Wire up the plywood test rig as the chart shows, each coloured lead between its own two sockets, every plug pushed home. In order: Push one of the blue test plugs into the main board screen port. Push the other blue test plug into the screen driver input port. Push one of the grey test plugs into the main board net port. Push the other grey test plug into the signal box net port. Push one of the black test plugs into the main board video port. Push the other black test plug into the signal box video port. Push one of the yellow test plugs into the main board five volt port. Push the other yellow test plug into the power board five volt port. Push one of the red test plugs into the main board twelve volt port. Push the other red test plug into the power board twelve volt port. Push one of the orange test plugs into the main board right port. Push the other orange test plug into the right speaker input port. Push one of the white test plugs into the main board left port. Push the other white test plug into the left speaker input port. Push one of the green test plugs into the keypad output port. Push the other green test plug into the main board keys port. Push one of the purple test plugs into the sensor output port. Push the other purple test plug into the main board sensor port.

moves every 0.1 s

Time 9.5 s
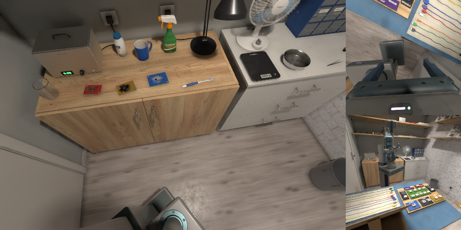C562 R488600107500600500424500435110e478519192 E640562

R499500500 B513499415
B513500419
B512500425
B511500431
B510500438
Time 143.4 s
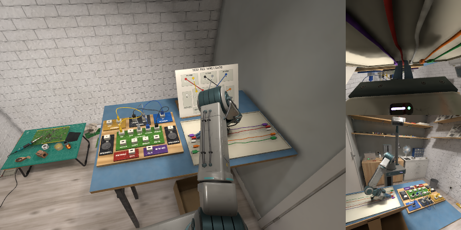C543 R534685403420557483520500402005e538592364 E484543

R507500501
R507500501
R506500501e501504501
R506500502
hold
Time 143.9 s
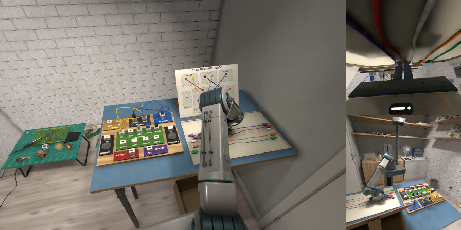C543 R538685403420557483520500402005e539594365 E484543

R502500500500500500513
hold
hold
hold
hold
hold
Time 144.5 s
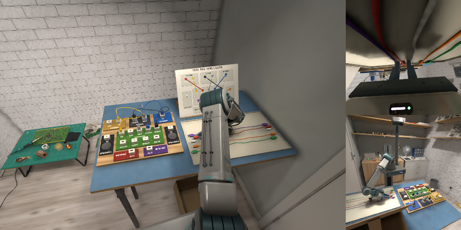C543 R538685403420557483520500402018e540594365 E484543

R499499500500499500497
R499499501500496500497
R499499501500494500500
R500499501500493500500
R500499500500494500500
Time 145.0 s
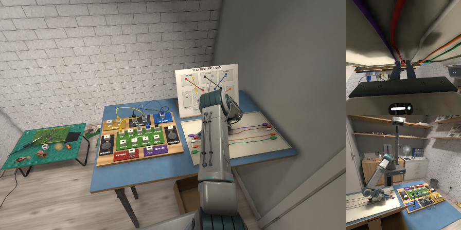C543 R538685404422557477529500404015e539596365 E484543

R499499500500495500500
R498499500500496500500
R496499499
R495500499
R495500498
